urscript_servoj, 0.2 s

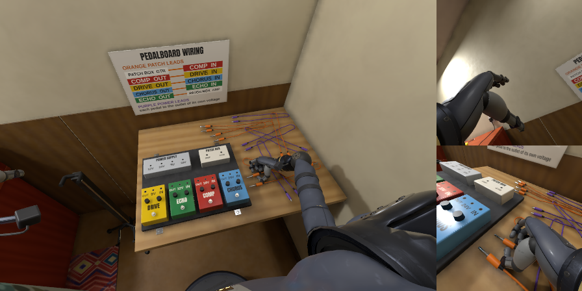R joints 4 15 27 71 56 -70 -41, 459 -354 -4, -7 46 -89, 99 15 0, 13, tips 18 27 106, 18 67 107, 7 43 74, -10 40 66, -21 39 59. L joints -5 42 1 139 -11 -40 49, 520 286 436, 87 0 -50, -50 0 -87, 96, tips 15 12 123, 21 -106 124, 4 -106 125, -13 -107 122, -28 -104 102. Torso joints 861. Base. Head -23 51. Camera 119 -29 748, 58 -25 -77, -40 -92 0
servoj([0.0723, 0.2560, 0.4649, 1.2361, 0.9822, -1.2193, -0.7129]) # right
rq_move(220) # right
set_thumb([0.018, 0.027, 0.106]) # right
set_index([0.018, 0.067, 0.107]) # right
set_middle([0.007, 0.043, 0.074]) # right
set_ring([-0.010, 0.040, 0.066]) # right
set_little([-0.021, 0.039, 0.059]) # right
servoj([-0.0890, 0.7248, 0.0201, 2.4279, -0.1847, -0.7044, 0.8602]) # left
rq_move(0) # left
set_thumb([0.015, 0.012, 0.123]) # left
set_index([0.021, -0.106, 0.124]) # left
set_middle([0.004, -0.106, 0.125]) # left
set_ring([-0.013, -0.107, 0.122]) # left
set_little([-0.028, -0.104, 0.102]) # left
set_torso([0.861])
set_base([0.000, 0.000, 0.0000])
set_head([-0.4062, 0.8847])

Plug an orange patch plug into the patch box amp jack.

servoj([0.0750, 0.2551, 0.4648, 1.2233, 0.9823, -1.2143, -0.7195]) # right
rq_move(238) # right
set_thumb([0.017, 0.031, 0.107]) # right
set_index([0.018, 0.063, 0.108]) # right
servoj([-0.0820, 0.7249, 0.0147, 2.4260, -0.1842, -0.7080, 0.8586]) # left
set_base([0.000, 0.000, 0.0004])
